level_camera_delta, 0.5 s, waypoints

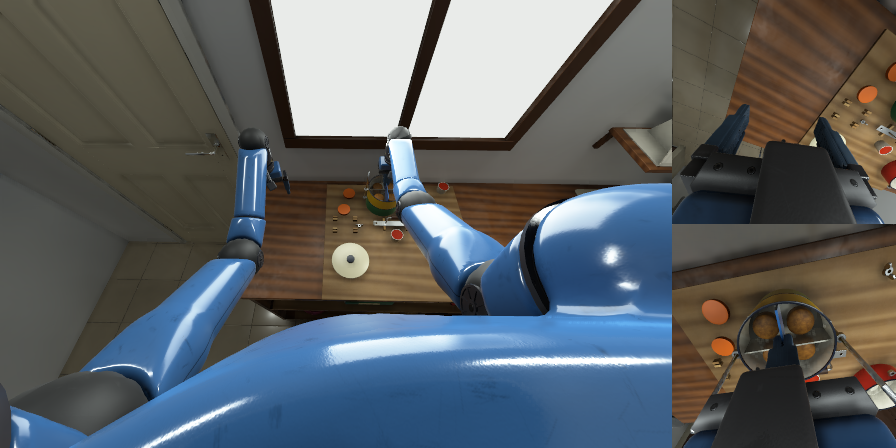R 216 744 631, 0 100 0, 100 0 0, 2. L -226 647 498, 0 100 0, 97 0 26, 94. Base. Camera 893, 0 87 49, 100 0 0

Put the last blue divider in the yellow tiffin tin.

R500513500500500500498 B500500500
